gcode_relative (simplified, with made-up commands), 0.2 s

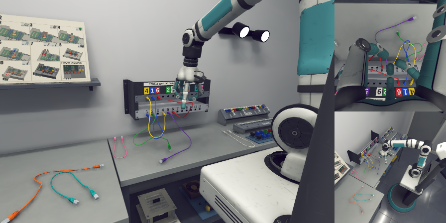R 522 50 1147, 16 -1 -99, 79 60 12, 22, tips 0 -19 133, 109 -35 133, 11 15 133, -11 15 132, -113 -37 129. Base. Camera -144 447 1308, 87 -40 -27, -41 -91 2

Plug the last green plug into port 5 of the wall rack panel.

G91 G1 X-7.9 Y-2.2 Z-4.1 A3.3 B0.1 C-12.0 S22.3
M100 (index) 1.7 -0.8 -2.0
